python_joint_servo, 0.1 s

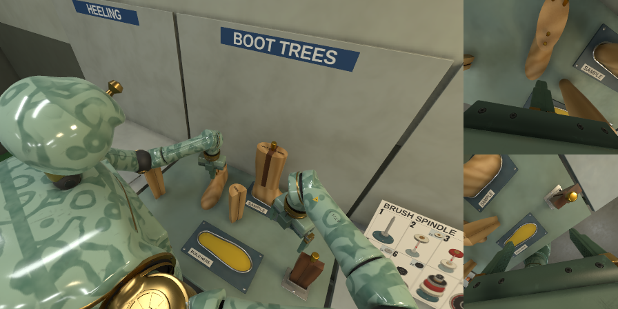R joints 104 56 -105 116 -117 98 -139, 408 -254 321, 1 1 -100, -21 -98 -1, 110. L joints 41 17 -38 90 92 -143 -56, 476 157 184, 1 0 -100, 49 -87 0, 0. Torso joints 455. Base. Camera 49 -352 917, 54 51 -67, 70 -71 3
right.servo_j([1.815, 0.982, -1.835, 2.025, -2.039, 1.703, -2.420])
right.gripper.move(0.110)
left.servo_j([0.721, 0.295, -0.655, 1.565, 1.612, -2.490, -0.985])
left.gripper.move(0.000)
torso.move(0.455)
base.move(0.000, 0.000, 0.000)

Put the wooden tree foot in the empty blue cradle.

right.servo_j([1.815, 0.981, -1.835, 2.024, -2.039, 1.703, -2.421])
left.servo_j([0.724, 0.293, -0.655, 1.560, 1.613, -2.490, -0.991])
